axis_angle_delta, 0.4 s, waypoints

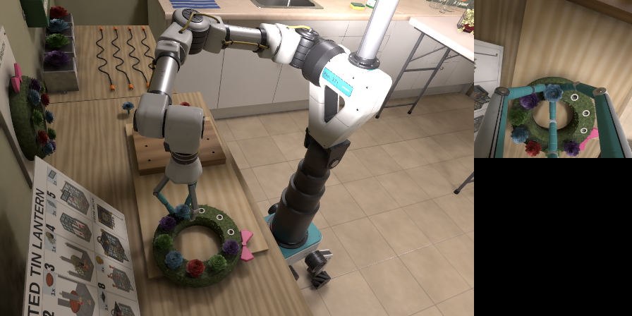R 564 46 62, 0 0 -100, -91 42 0, 36, tips 0 -25 198, 22 12 198, -21 11 199. Camera 790 522 772, -45 -57 -68, -85 50 14

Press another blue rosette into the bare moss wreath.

position: 0.0 -0.2 0.8; rotation: -0.83 0.54 0.15 0.3; gripper: 3.7; thumb: 0.0 -0.1 0.0; index: 0.1 0.0 0.0; middle: -0.1 0.0 0.0
